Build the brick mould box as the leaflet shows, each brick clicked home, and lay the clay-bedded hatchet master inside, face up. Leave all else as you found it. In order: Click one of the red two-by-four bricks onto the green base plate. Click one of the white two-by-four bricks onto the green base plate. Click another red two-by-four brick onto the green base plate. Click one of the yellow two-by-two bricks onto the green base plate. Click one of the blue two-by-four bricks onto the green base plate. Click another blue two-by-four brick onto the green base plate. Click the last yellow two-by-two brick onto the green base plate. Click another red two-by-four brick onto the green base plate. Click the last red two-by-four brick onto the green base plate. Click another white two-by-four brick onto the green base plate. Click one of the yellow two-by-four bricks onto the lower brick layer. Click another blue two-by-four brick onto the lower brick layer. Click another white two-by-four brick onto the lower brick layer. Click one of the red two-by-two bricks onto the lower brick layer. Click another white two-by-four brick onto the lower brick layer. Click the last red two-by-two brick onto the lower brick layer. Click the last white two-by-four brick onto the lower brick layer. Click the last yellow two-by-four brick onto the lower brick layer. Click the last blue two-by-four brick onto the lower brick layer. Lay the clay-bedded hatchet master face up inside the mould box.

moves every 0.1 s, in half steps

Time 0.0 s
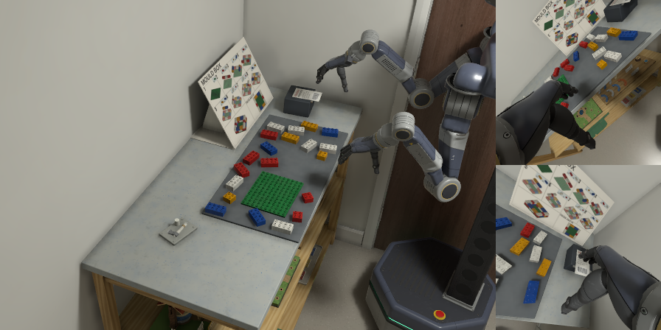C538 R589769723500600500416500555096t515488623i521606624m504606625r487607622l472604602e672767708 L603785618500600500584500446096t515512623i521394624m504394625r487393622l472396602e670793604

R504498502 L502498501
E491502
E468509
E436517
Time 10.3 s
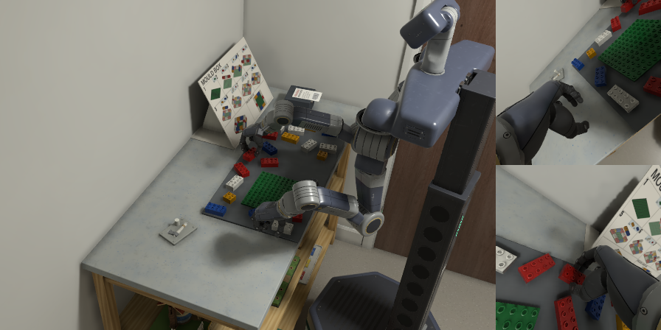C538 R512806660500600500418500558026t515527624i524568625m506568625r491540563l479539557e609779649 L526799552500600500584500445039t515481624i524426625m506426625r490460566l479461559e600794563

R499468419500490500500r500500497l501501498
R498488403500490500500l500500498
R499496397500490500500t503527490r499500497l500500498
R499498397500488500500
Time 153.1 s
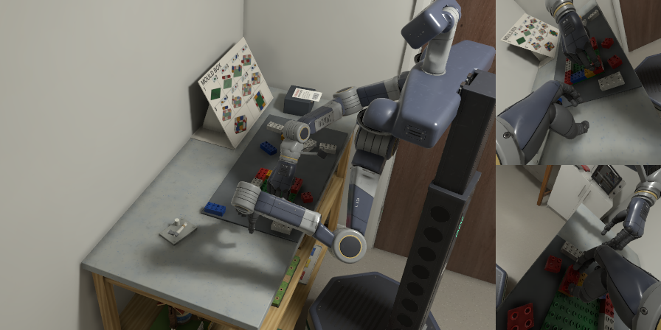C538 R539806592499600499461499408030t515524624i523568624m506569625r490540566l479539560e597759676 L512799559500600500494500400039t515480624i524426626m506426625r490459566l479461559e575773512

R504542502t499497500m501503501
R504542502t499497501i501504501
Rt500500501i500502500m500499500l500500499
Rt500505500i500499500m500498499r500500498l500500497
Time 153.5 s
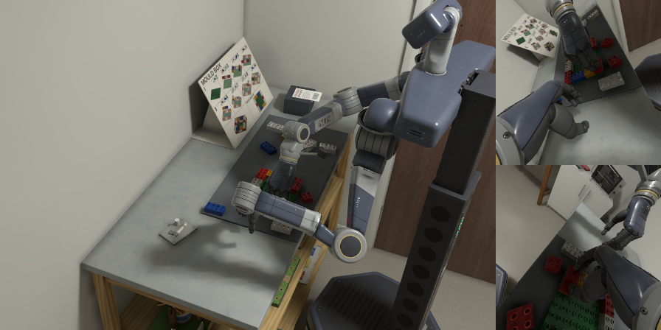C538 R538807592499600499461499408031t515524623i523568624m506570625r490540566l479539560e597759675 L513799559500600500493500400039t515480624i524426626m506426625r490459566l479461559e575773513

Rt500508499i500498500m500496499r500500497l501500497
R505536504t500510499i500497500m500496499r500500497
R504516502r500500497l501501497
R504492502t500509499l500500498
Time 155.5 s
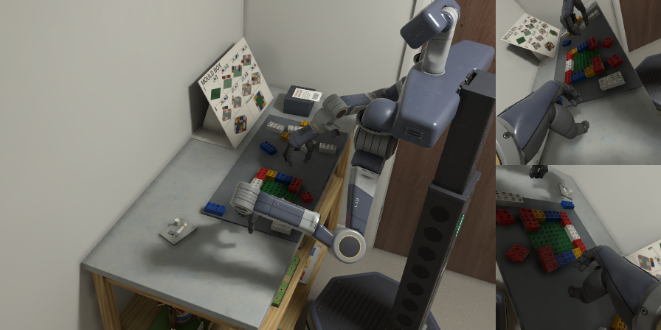C538 R554800643500600500401500485038t514520624i523574625m506574625r490540566l479540559e634772698 L512799559500600500493500400039t515480624i524426626m506426625r490459566l479461559e575773512

R523498567502538499500
R523500567500536500500
R523500567500536500500e543508500
R523500567502538499500e536506500
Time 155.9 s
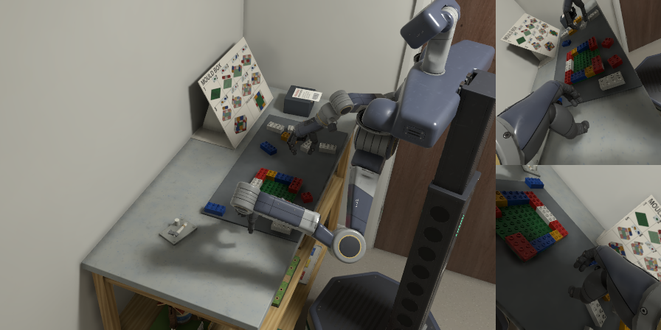C538 R559800658500600500401500514038t514520624i523574625m506574625r490540566l479540559e645775697 L512799559500600500493500400039t515480624i524426626m506426625r490459566l479461559e575773512

R523500567502538499500e533508495
R523500567500536500500e532510493
R521500568500536500500e529508493
R521500568500538500500e525508491
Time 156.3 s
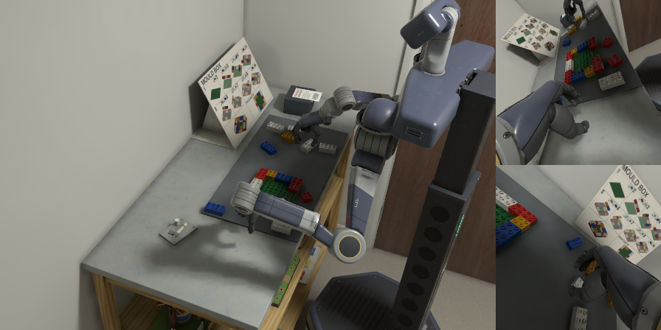C538 R563800673500600500409500542038t514520624i523574625m506574625r490540566l479540559e653777696 L512799559500600500494500400039t515480624i524426626m506426625r490459566l479461559e575773512

R522504565502538499500e523508492
R521510561502534499500e521508491
R515516545500528500500e517508489
R512520528500520500500
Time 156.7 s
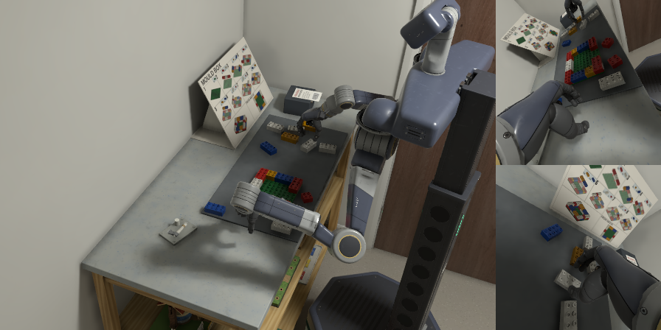C538 R567803684500600500422500562038t514520624i523574625m506574625r490540566l479540559e657779693 L512799559500600500493500400039t515480624i524426626m506426625r490459566l479461559e575773512

R507520514502510499500
R502516503
R502510499
R502506499
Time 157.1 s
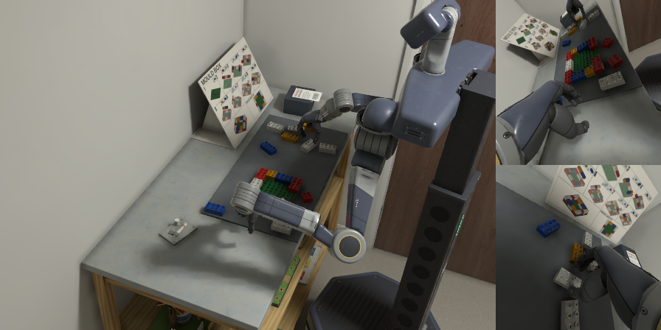C538 R567806685501600501423500564038t514520624i523574625m506574625r490540566l479540559e659780692 L512799559500600500493500400039t515480624i524426626m506426625r490459566l479461559e575773512

hold
R503502501
hold
hold
hold
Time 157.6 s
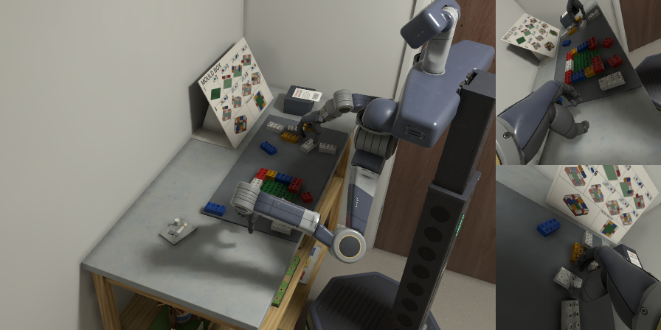C538 R567807685501600501423500564038t514520624i523574625m506574625r490540566l479540559e659780691 L512799559500600500493500400039t515480624i524426626m506426625r490459566l479461559e575773512

R504502495498502501500
R506504491
R506506494499502503500
R503508498
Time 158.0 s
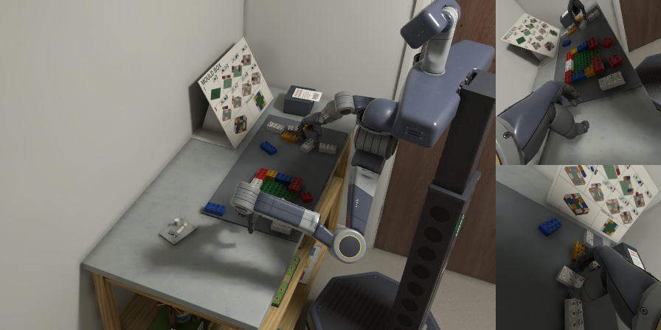C538 R568808684499600500424500565038t514520624i523574625m506574625r490540566l479540559e660781690 L512799559500600500493500400039t515480624i524426626m506426625r490459566l479461559e575773512

R502514499
R502520499t501505500i500496500m500496500
R503518501i500495500m500495500
R503510501t500505500i500495500m500495500
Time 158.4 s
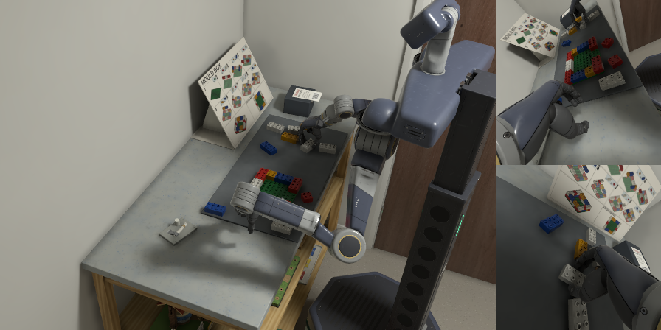C538 R568812684499600500424499565030t515524624i523570625m506570625r490540566l479540559e662782689 L512799559500600500493500400039t515480624i524426626m506426625r490459566l479461559e575773512

Rt500504500i500495500m500495500
Ri500498499m500498499
Rt501514496i499493498m499493497r500500498l500500498
R503498501t502525491i499488496m499488495r500500497
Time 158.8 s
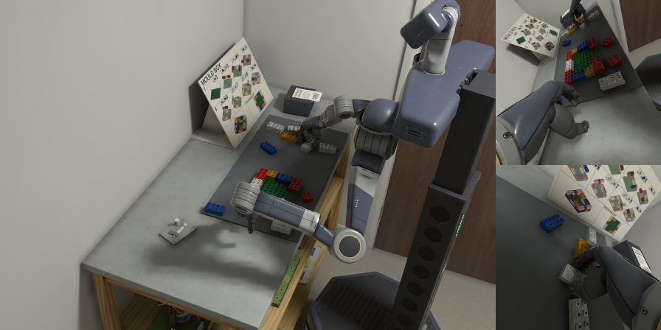C538 R568812684499600500424500565027t515526624i523568625m506568625r490540565l479540558e662782689 L512800559500600500493500400039t515480624i524426626m506426625r490459566l479461559e575773512

R503480501t503528490i498486496m499487495r500500497l500500497
R502458496i498485496m500486495r500500497
R496440479500496500500r500500497l501501498e461488521
R488434457500492500500r500500497l501501498e442486524
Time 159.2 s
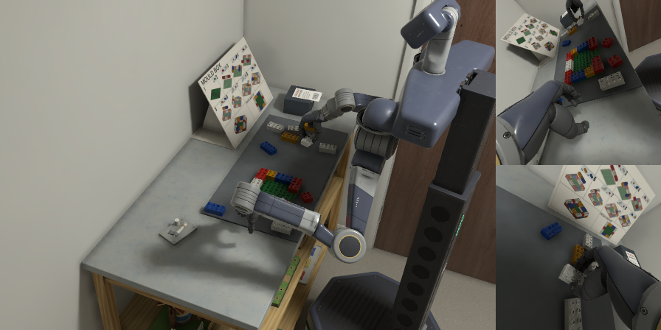C538 R567802681499600500423500564026t515527624i523568625m507568625r490540561l479540555e658780691 L512799559500600500494500400039t515480624i524426626m506426625r490459566l479461559e575773512

R481454428500490500500t503527490r500500497l500501498e430492510
R475478408500490500500e423496493
R474492400500490500500r500501497l500500498e421498485
R473498398500490500500e421496478
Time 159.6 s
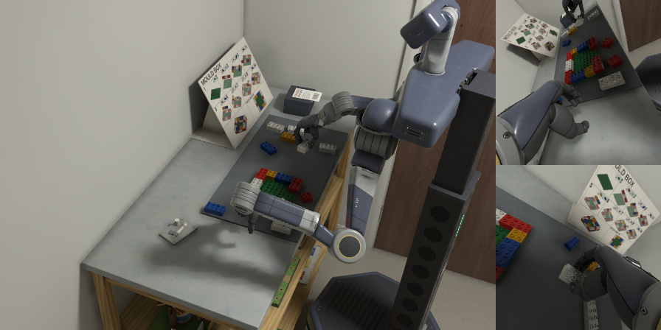C538 R561798660500600500418500558026t515527624i523568625m507568625r490541558l479541553e641779691 L512800559500600500493500400039t515480624i524426626m506426625r490459566l479461559e575773512

R473500398500488500500l500501498e419494472
R473500398500488500500e421490468
R473500398500488500500r499501499l500501499e421488461
R473498398498488501500e424486457
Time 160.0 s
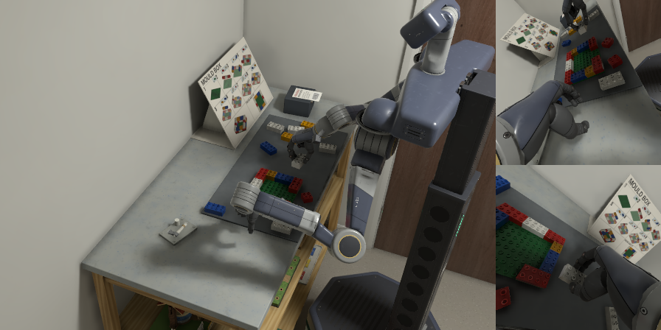C538 R554798638500600500413500550026t515527624i523568625m507568625r490541556l478542551e623777684 L512800559500600500493500400039t515480624i524426626m506426625r490459566l479461559e576772512

R475500397498490501500e427484452
R473500398498490501500r500502499e433480446
R474502400498488501500e440478442
R477506407498488501500e448480443
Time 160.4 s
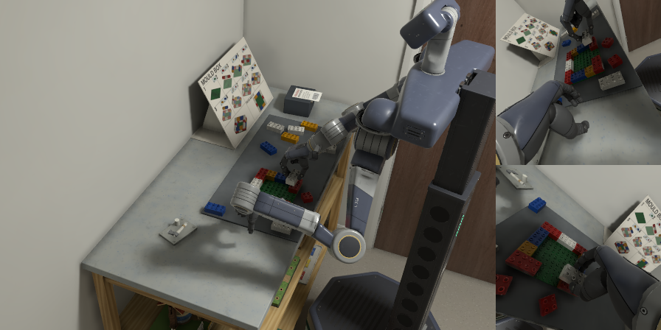C538 R547798615500600500410500543026t515527624i523568625m507568625r490543556l478542551e607773672 L512800559500600500493500400039t515480624i524426626m506426625r490459566l479461559e575773512

R484514429500492500500e468488456
R489522454498494501500e486496471
R496522479
R502516496
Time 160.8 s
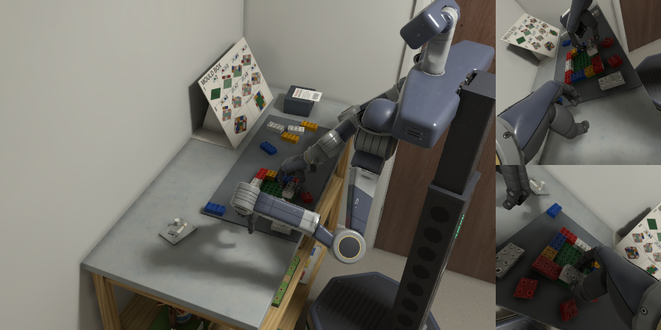C538 R545803606500600499408500540026t515527624i523568625m507568625r490543556l478542551e603771665 L512800559500600500493500400039t515480624i524426626m506426625r490459566l479461559e575773512

R504508502
R503504501
hold
hold
hold
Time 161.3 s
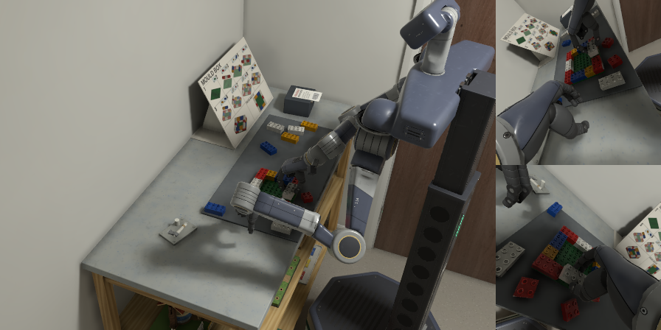C538 R545804606500600499408500540026t515527624i523568625m507568625r490543556l478542551e603772665 L512800559500600500493500400039t515480624i524426626m506426625r490459566l479461559e575773512

R503500505492498506500
R504504509485498510500
R503508508488498508500
R504510502
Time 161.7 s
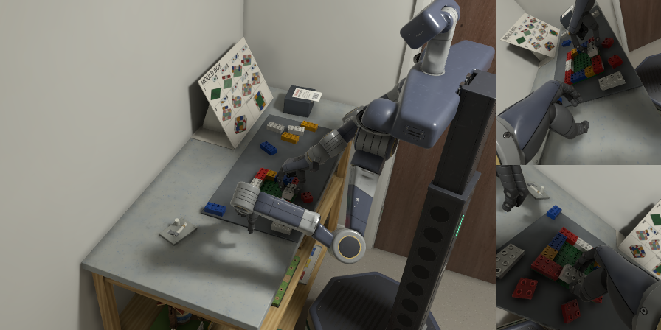C538 R545805607495600492408499539026t515527624i523568625m507568625r490543556l478542551e608775668 L512799559500600500494500400039t515480624i524426626m506426625r490459566l479461559e575773512

R504508502
R502504503 L502500499
R502504503502500499500
R503506501505500497500
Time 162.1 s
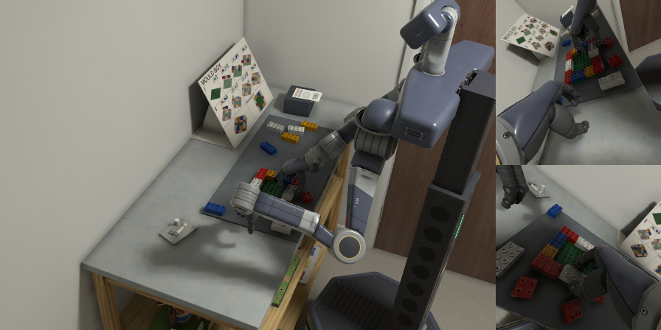C538 R545807608496600492408499538026t515527624i523568625m507568625r490543556l478542551e609776669 L512800559500600500494500400039t515480624i524426626m506426625r490459566l479461559e575773512

R502508496509500496500
R499510496514500496500
R501508497
R502504499
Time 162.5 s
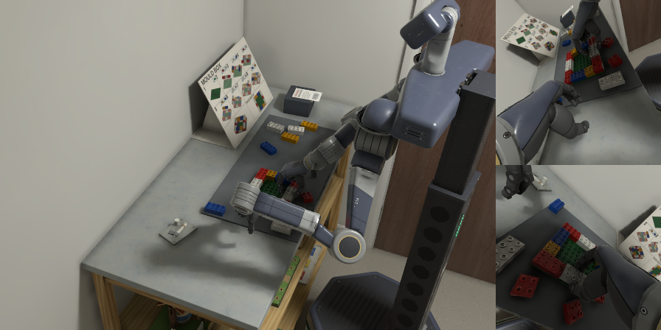C538 R545809607499600500408499538026t515527624i523568625m507568625r490543556l478542551e606774666 L512800559500600500493500400039t515480624i524426626m506426625r490459566l479461559e575773512

R503504501500500500500
R503506501
R498504501
R497502502
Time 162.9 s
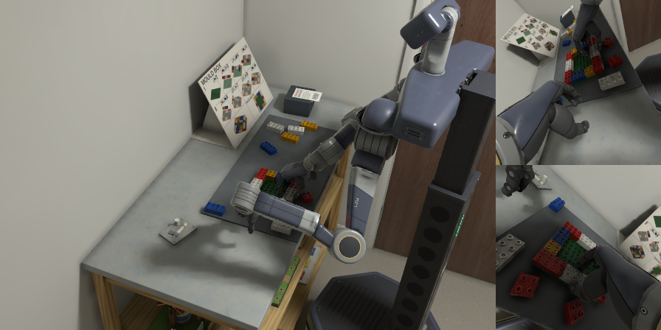C538 R545810607499600500408499538026t515527624i523567625m507567625r490543556l478542551e606774666 L512800559500600500493500400039t515480624i524426626m506426625r490459566l479461559e575773512

R504500499
R512502497
R508504497
R501504502
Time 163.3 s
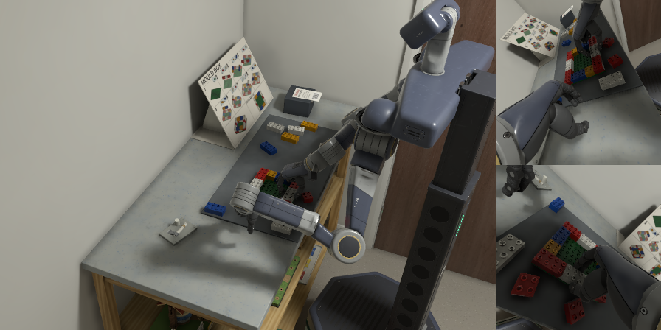C538 R545810607498600500408499538026t515527624i523568625m507568625r490543556l478542551e607775666 L512800559500600500493500400039t515480624i524426626m506426625r490459566l479461559e575773512

hold
R501504502
hold
hold
R501500502t501514496i500493498m499493498
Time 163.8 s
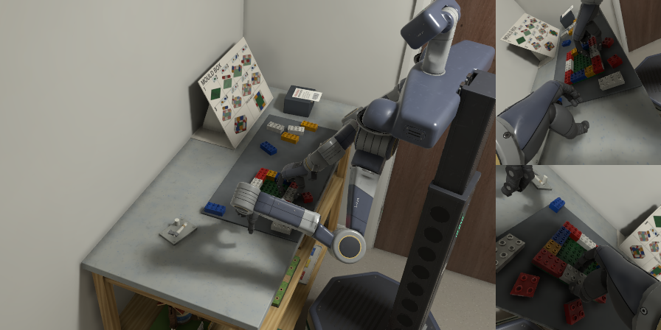C538 R545810607499600500408499538026t515527624i523568625m507568625r490543556l478542551e607775666 L512800559500600500494500400039t515480624i524426626m506426625r490459566l479461559e575773512

R501496502t500501500i500500501m500499500
Rt500499500i500502500m500501500
R503494501t500498500i499503500m500503500
R504480499502502499500t500498500i500504500m500504500e487488499
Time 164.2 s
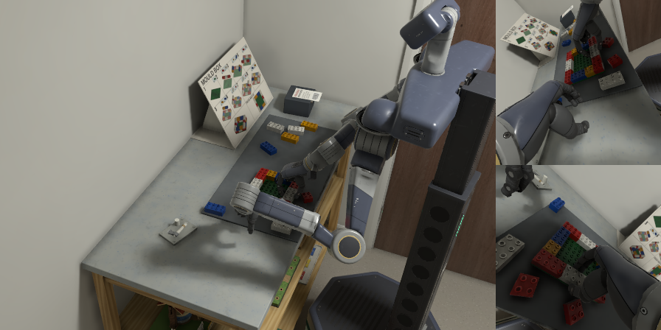C538 R545809607499600500408499538031t515524624i523570625m506569625r490543556l478542551e607775666 L512800559500600500493500400039t515480624i524426626m506426625r490459566l479461559e575773512

R506468498t500496500i500504500m500505500r500499502l500499501e482484498
R506478498m500503500r500496503l501498505
Rr500499505l500499503
Rr500499504l501498503
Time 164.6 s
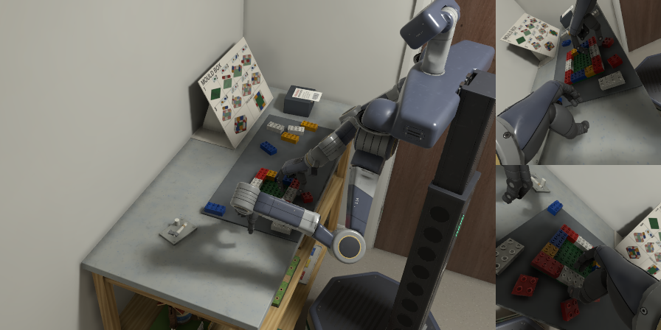C538 R545805607500600500408499539038t515520624i523574625m506574625r490540559l478540555e604773665 L512800559500600500493500400039t515480624i524426626m506426625r490459566l479461559e575773512

Rt500504500i501496500m500496500r500500507l501499505
Ri501495500m500495500
Rt500504500i500495500m500495500l500500503
Rt500503500i500494500m500495500
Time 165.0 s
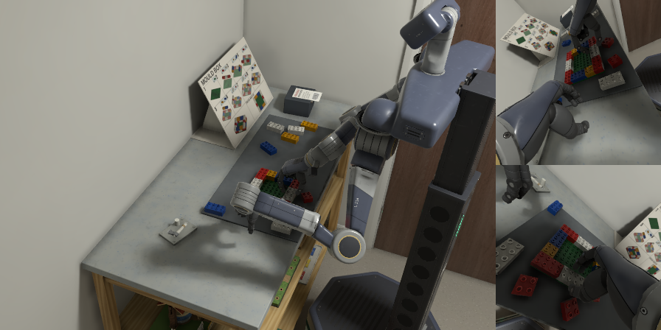C538 R545805607500600500408499539030t515524624i524569625m506569625r490540566l479539559e604773665 L512800559500600500493500400039t515480624i524426626m506426625r490459566l479461559e575773512

Rt500503500i500495500m500495500
Rt500503500i500494500m500495500
Rt500503500i500494500m500495500
Rt500503500i500494500m500495500
